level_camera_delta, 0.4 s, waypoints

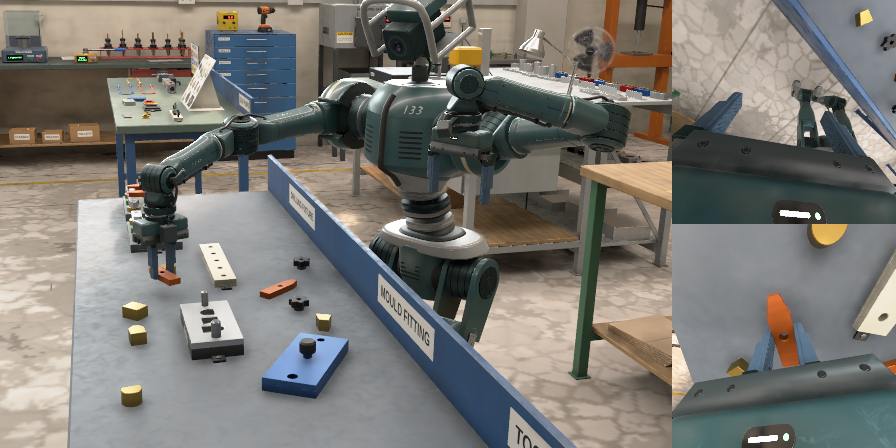R -370 614 1751, 0 100 -1, 77 1 64, 28. L 241 381 1575, 0 100 0, -71 0 70, 110. Base. Camera 666, 0 27 96, 100 -2 0

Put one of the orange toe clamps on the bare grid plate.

R489428549500485500488 L500500500 B500500500
